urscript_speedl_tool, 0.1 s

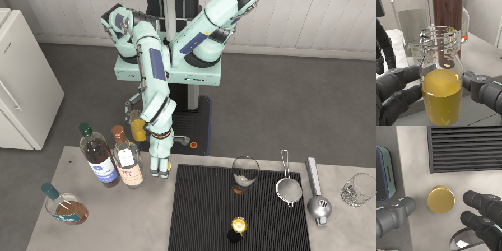R -85 912 479, -1 100 -3, -19 -3 -98, 62, tips 0 -43 176, 15 41 178, -15 41 178. L -175 863 603, -35 31 -88, -93 1 37, 51, tips 0 41 176, 15 -32 178, -15 -33 178. Camera 956, 0 82 57, 100 0 0

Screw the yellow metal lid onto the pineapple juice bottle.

speedl(in_tool([0.001, 0.002, 0.025, 0.00, 0.00, 0.00]), a=5) # right
rq_move(151) # right
set_thumb([0.000, 0.000, 0.000]) # right
set_index([0.000, 0.000, 0.000]) # right
set_middle([0.000, 0.000, 0.000]) # right
speedl(in_tool([0.000, 0.000, 0.000, 0.00, 0.00, 0.00]), a=5) # left
rq_move(195) # left
set_thumb([0.000, 0.000, 0.000]) # left
set_index([0.000, 0.000, 0.000]) # left
set_middle([0.000, 0.000, 0.000]) # left
